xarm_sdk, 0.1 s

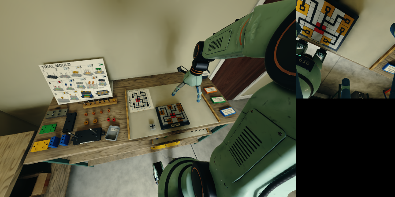R 391 -101 214, 0 0 -100, 2 -100 0, 142, tips 0 -82 147, 71 41 146, -71 41 147. Base. Camera 44 197 682, 58 -11 -80, -18 -98 0
arm.set_servo_cartesian([390.9, -101.3, 214.3, -179.8, 0.0, 0.9])
arm.set_gripper_position(850)
arm.move_thumb(0.0, -82.1, 146.6)
arm.move_index(70.7, 41.4, 146.4)
arm.move_middle(-71.0, 41.2, 146.6)
base.move(0.0, 0.0, 0.0)

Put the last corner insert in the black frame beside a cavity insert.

finish()
